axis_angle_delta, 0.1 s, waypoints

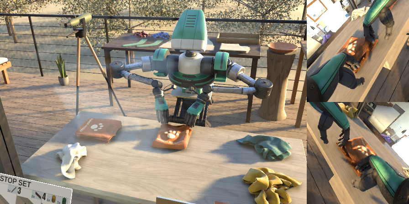R 431 -78 840, 2 7 -100, 88 47 5, 34, tips 15 22 124, 21 71 125, 4 71 125, -13 72 122, -28 74 109. L 426 76 837, 1 -7 -100, -88 47 -4, 35, tips 15 -22 125, 21 -72 125, 4 -71 126, -13 -72 121, -27 -74 109. Base. Camera 1914 356 1733, -85 -29 -45, -31 95 -4

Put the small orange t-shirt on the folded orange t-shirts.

right position: -0.6 -0.2 1.0; rotation: -0.49 0.71 0.51 2.4; gripper: 3.5; thumb: 0.0 0.0 0.0; middle: 0.0 0.0 0.0; ring: 0.1 0.0 0.0; little: 0.0 0.0 0.0
left position: -0.5 0.3 1.0; rotation: 0.30 0.78 -0.54 0.4; gripper: 3.5; thumb: 0.0 0.0 0.0; index: 0.0 0.0 0.0; middle: 0.0 -0.1 -0.1; ring: 0.0 0.0 0.0; little: 0.0 0.0 0.0
base: -0.1 0.0 0.0
